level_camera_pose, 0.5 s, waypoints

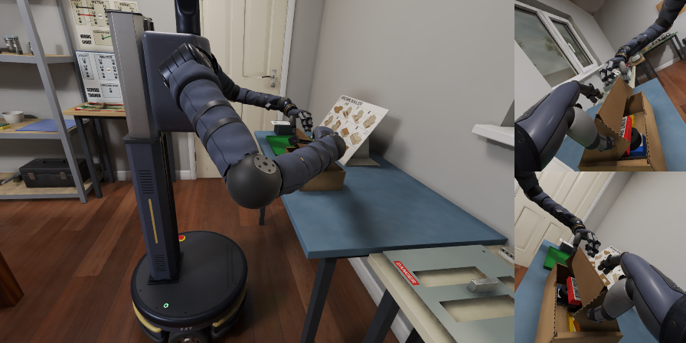R 224 285 799, 6 75 66, 17 -66 73, 77, tips 11 1 124, 24 93 125, 7 93 125, -10 41 66, -21 39 60. L 204 284 972, 20 75 -62, -33 65 68, 78, tips 12 0 124, 24 -93 126, 6 -93 125, -10 -40 66, -21 -39 60. Base. Camera 1182, 3 44 90, 100 -6 0
R556571450506575566517434573077t500500500i500500500m500500500r500500500l500500500 L551571493520575438467565568078t500500500i500500500m500500500r500500500l500500500 B500500500

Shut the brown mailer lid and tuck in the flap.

R556572451507577564519436575062t509514502m499500500 L551572491521577440464563569063t507485502i500500499 B500500499
